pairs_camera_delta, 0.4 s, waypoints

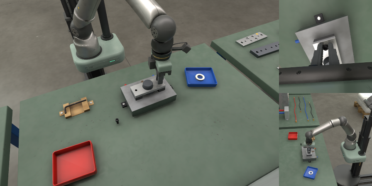R 82 -55 686, 4 64 77, 19 75 -63, 12. Camera 1443, -4 -63 -77

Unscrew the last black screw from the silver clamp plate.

position x=+0 y=+0 z=+0 rotation rx=-0.8 ry=-13.5 rz=-16.5 grip=-12
